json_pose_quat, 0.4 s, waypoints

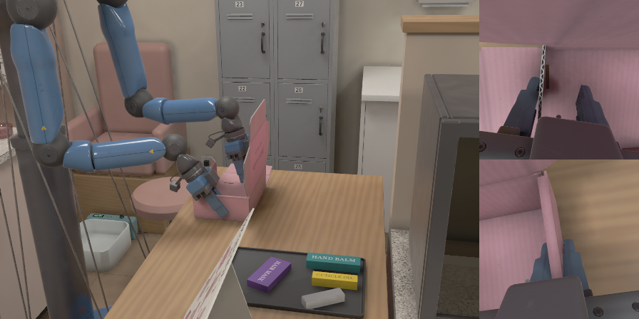R 491 -101 32, 59 -1 -80, -1 -100 0, 13. L 513 124 39, 29 -12 -95, -19 -98 6, 46. Base. Camera 857 -1396 730, -22 90 -38, 97 22 -3
{"right": {"position": [0.491, -0.101, 0.032], "rotation": [0.002, 0.950, -0.007, 0.312], "gripper": 0.013}, "left": {"position": [0.513, 0.124, 0.039], "rotation": [0.045, 0.983, -0.091, 0.150], "gripper": 0.046}, "base": [0.000, 0.000, 0.000]}

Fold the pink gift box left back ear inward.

{"right": {"position": [0.491, -0.102, 0.020], "rotation": [0.002, 0.949, -0.009, 0.315], "gripper": 0.000}, "left": {"position": [0.534, 0.068, 0.036], "rotation": [0.004, 0.981, -0.012, 0.196], "gripper": 0.059}}
